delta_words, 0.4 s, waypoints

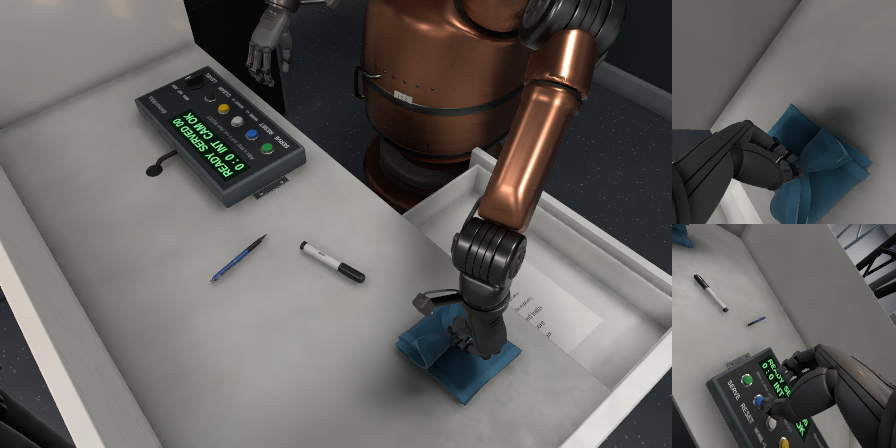R -142 603 873, 0 100 -1, -60 -1 -80, 35, tips 13 16 104, 18 63 106, 3 64 105, -11 64 102. L 145 753 390, -32 86 40, -54 -51 67, 1, tips 13 -27 105, 16 -41 105, 3 -40 105, -11 -39 102. Camera 1542, -4 77 64, 100 5 0

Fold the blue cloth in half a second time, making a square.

R away 1t500500500i500501499m500500500r500500500 L right 2 near 2 tipaway 0 close 1t502476490i500514493m501506497r500500500
